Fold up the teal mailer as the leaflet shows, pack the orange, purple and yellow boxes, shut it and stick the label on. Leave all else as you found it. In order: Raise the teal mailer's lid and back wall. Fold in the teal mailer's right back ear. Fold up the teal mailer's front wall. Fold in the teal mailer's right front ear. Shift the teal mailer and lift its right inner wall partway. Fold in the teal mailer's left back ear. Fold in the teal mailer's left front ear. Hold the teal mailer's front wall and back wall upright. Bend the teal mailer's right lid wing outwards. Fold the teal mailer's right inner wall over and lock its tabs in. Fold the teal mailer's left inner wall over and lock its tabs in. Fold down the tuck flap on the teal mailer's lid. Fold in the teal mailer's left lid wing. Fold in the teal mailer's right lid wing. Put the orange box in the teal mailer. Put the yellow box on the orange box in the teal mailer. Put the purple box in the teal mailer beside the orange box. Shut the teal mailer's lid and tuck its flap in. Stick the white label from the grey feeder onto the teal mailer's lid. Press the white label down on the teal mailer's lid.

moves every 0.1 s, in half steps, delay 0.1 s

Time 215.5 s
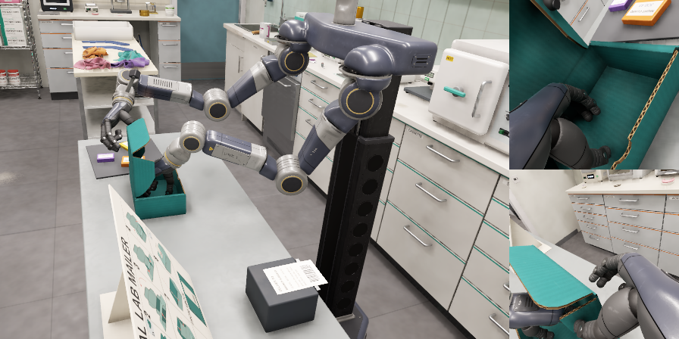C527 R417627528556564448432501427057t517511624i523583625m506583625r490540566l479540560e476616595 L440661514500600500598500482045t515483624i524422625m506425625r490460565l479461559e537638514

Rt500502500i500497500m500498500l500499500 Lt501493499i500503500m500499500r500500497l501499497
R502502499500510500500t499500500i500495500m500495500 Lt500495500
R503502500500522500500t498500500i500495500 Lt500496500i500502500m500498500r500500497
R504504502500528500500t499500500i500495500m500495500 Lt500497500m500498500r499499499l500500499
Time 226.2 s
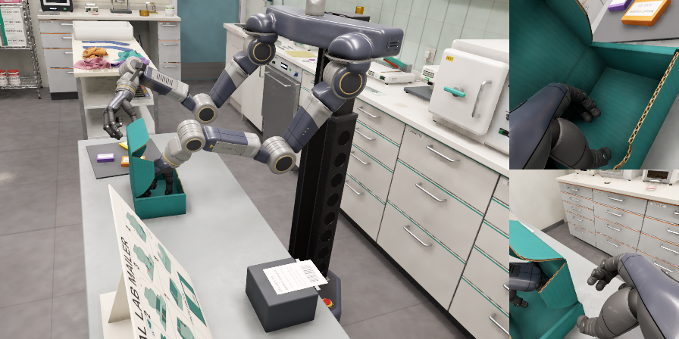C527 R411627547546577456432499427044t515517625i524576625m506577625r490540566l478539559e462630621 L439661514500600500598500482044t514484624i523425625m506426625r490460562l479460556e529635540

hold
Lt501496500
R500500503t500497500i500504500m500503500 L502498499500500500500t501495500
R494502527501496504500t500488500i500512500m500512500 L503480500r500500499l501500499
R489502552502490509500t500481500i500518500m500518500 L507460502t500501500m500498500r500500502l500500501
R494500551503482513500 L520442504500496503500t500502500
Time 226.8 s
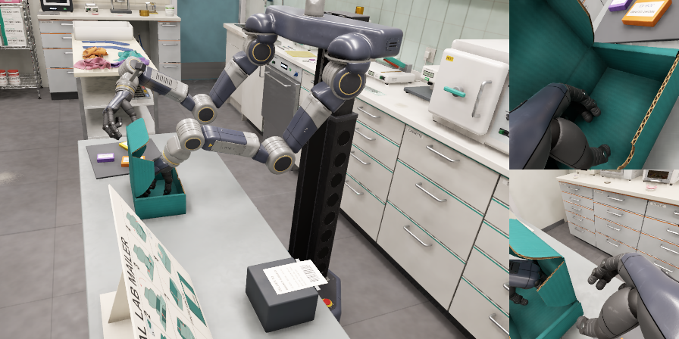C527 R410628549546578457432499426053t515513625i524581626m506581625r490540566l478539559e462630622 L439660514501600500598499482041t515481624i524424625m506425625r490459564l479460557e528635540

R501500534506474519500m500508500 L530434501501492507500l500500502
R503504519507472520500 L543438486502490509500
R501506510507472520500 L556444470502490509500
R501506507506472522500 L564458452501494507500l500501501
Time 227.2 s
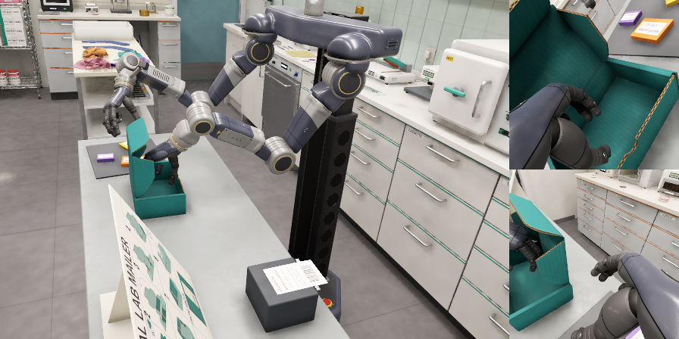C527 R409629558542585468446494416082t515498625i524595625m506596625r490540566l478539559e459628625 L445646514496600500599504487044t515482624i524424625m506423625r490459566l478460559e529635540

R502506509506472522500 L565472438502500506500
R504506510508472522500 L559476427502510506500
R505506509507472520500 L547474419502520506500
R505506509506472522500 L534474417501528507500
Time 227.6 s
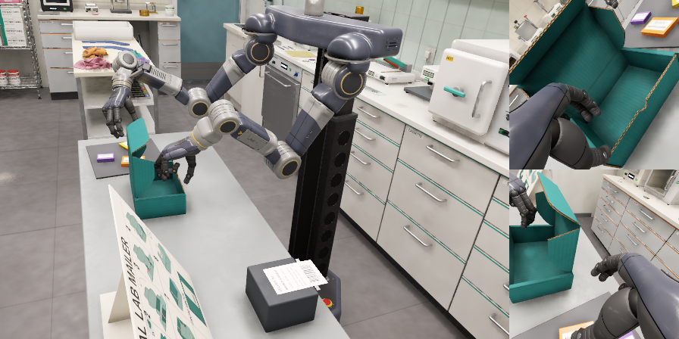C527 R408631561533592480467492406083t515497625i524595625m506596625r490540566l478539559e456625626 L458639501491600501599509487044t515482624i524424625m506423625r490459566l478461560e532637535

R504506510506474522500 L525476419501532507500e467462438
R502504511506474522500 L522476419504532507500e470454433
R504504510507472520500 L522476425504530507500
R504506510507472520500 L516484451501518504500
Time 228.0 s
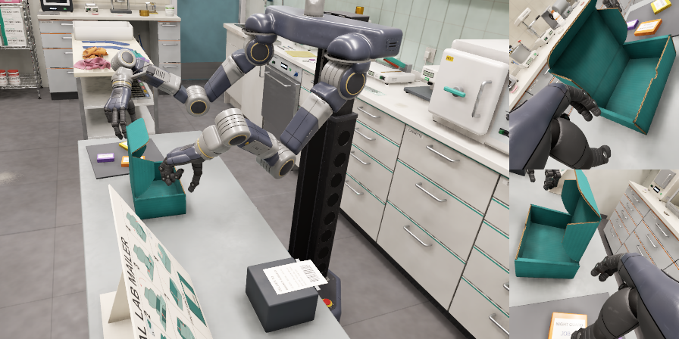C527 R408632563520597490489492401083t515497625i524595625m506596625r490540566l478539559e455624627 L463634483486599506593515465044t515482624i524424625m506423625r490459566l478461560e526629522

R505508512506472522500
R503506513506472522500 L501498502
R505506512506474519500 L501498504498500501500
R504502507503484513500 L501498502
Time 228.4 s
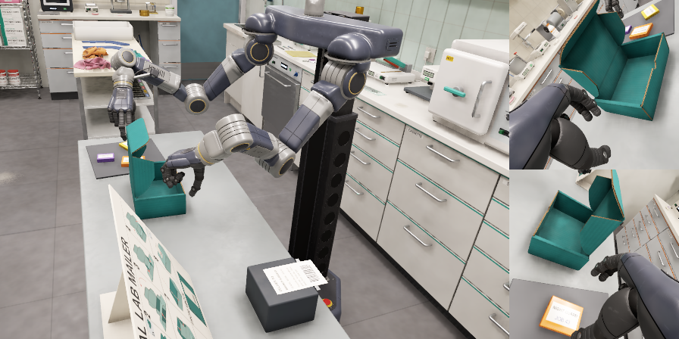C527 R408634566506600498511497401083t515497625i524595625m506596625r490540566l478539559e454623628 L465632477485599508589517458044t515482624i524424625m506423625r490459566l478461560e525625516

L503500500500500500500
hold
hold
hold
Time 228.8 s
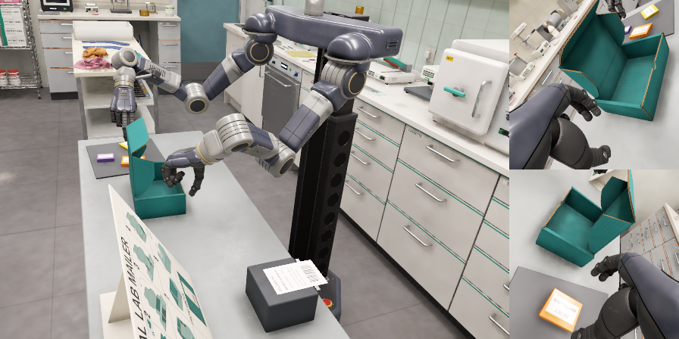C527 R408635567500600500519500402083t515497625i524595625m506596625r490540566l478539559e453623628 L465631477484599507589517458044t515482624i524424625m506423625r490459566l478461560e525625516

hold
hold
R503498503 L504498502
hold
R504498502
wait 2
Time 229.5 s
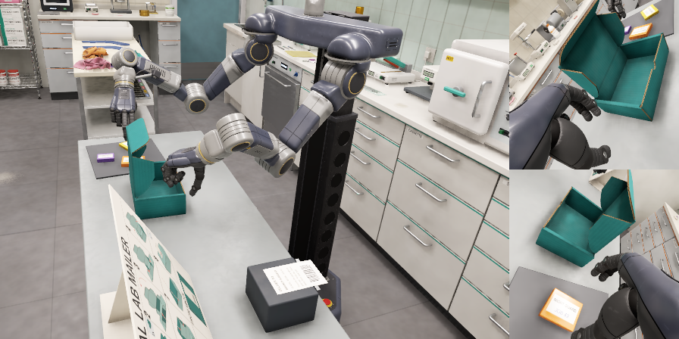C527 R408634567500600500518500402083t515497625i524595625m506596625r490540566l478539559e453623628 L465631477484599507589517458044t515482624i524424625m506423625r490459566l478461560e525625516

R503532500500498500500
R503566500t500511501i499494501m500495500r500500499
R503578500t500503500i500497500m500497500r499500500
R504572499t500509501i500495501m500495500
